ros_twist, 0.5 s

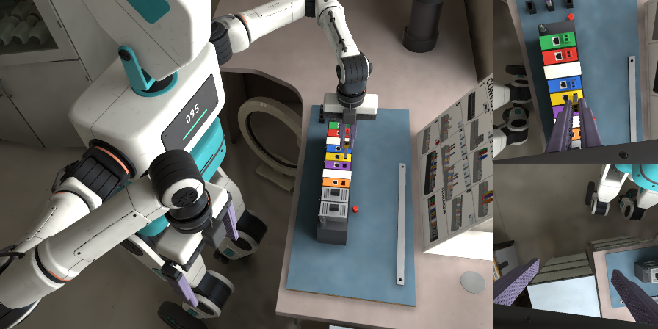R 360 -275 412, 0 0 -100, 0 100 0, 128. L 411 274 173, 0 0 -100, 95 32 0, 11. Base. Camera 658 -513 1138, -38 50 -78, 87 48 -11

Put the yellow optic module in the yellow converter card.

right_twist: {linear: {x: 0.000, y: 0.000, z: 0.000}, angular: {x: 0.00, y: 0.00, z: 0.00}}
right_gripper: {position: 0.128}
left_twist: {linear: {x: 0.000, y: 0.000, z: -0.061}, angular: {x: 0.00, y: 0.00, z: -0.02}}
left_gripper: {position: 0.000}
cmd_vel: {linear: {x: 0.000, y: 0.000}, angular: {z: 0.000}}
